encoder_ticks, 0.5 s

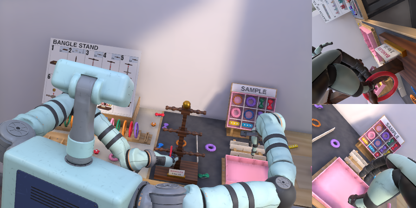R joints 75 74 -52 78 103 -68 25, 654 -359 934, 0 0 -100, 96 28 0, 38, tips 12 14 104, 18 65 106, 3 65 105. L joints 96 27 -104 101 9 -70 63, 567 -79 835, 92 7 -38, -10 99 -6, 4, tips 13 -32 104, 18 -48 105, 4 -48 105. Torso joints 172. Base. Camera -542 -430 1801, 79 31 -53, 41 -91 9
2898,2887,1457,2941,3223,1270,2328,38,12,14,104,18,65,106,3,65,105,3141,2360,859,3200,2147,1253,2760,4,13,-32,104,18,-48,105,4,-48,105,172,0,0,2048

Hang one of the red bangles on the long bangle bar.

2898,2887,1457,2941,3223,1270,2328,38,12,14,104,18,65,106,3,65,105,3138,2359,859,3197,2144,1253,2761,10,13,-28,105,18,-52,105,4,-51,105,172,0,0,2048
